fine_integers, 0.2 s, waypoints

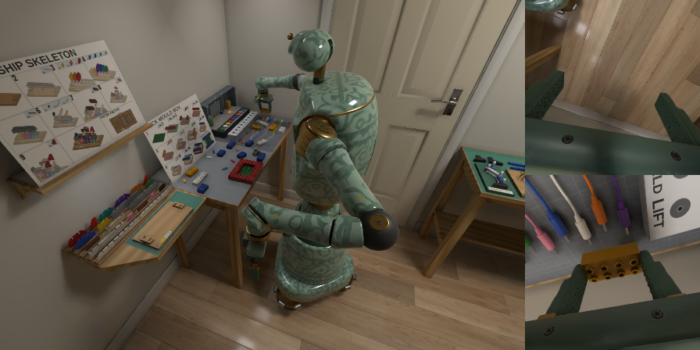R 399 -739 62, -6 -30 -95, 97 -25 2, 63. L 215 469 84, 0 0 -100, 0 100 0, 110. Base. Camera 121 941 792, 14 -78 -61, -98 -18 0
39867,-73875,6199,23108,17798,-3473,6257,21526,46930,8378,-16,-31393,66,11000,0,0,0

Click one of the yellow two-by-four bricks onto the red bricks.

40072,-69370,8761,21429,19728,-3151,5262,21549,46952,8355,-18,-31393,70,11000,19,8,3
